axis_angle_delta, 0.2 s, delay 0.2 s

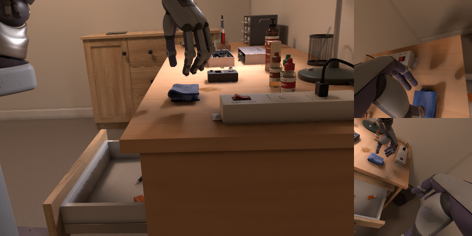R 477 137 960, 0 0 -100, 80 60 0, 106, tips 16 -12 136, 28 115 137, 6 116 138, -18 116 134. L 564 485 835, -17 3 -98, -98 -6 17, 44, tips 17 -21 137, 25 -80 138, 5 -81 138, -15 -82 134. Camera 1140 126 942, -81 48 -32, 52 85 -5

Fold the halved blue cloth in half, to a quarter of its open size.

right position: 0.0 0.0 0.0
left position: 0.4 -0.5 -0.2; rotation: -0.05 -0.04 -1.00 17.4; gripper: 4.3; thumb: 0.0 -0.1 0.0; index: 0.0 0.0 0.0; middle: 0.0 0.0 0.0; ring: 0.0 0.1 0.0
